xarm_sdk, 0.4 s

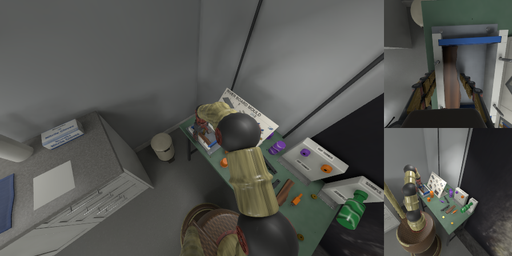R 427 524 39, 0 0 -100, 98 -19 0, 66. Base. Camera 29 247 877, 41 37 -84, 67 -74 0
arm.set_servo_cartesian([427.4, 524.5, 38.7, 180.0, 0.1, 79.3])
arm.set_gripper_position(426)
base.move(0.0, 0.0, 0.0)

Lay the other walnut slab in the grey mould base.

arm.set_servo_cartesian([426.7, 522.7, 81.1, 180.0, 0.2, 79.3])
arm.set_gripper_position(329)
base.move(-0.1, 0.0, 0.0)
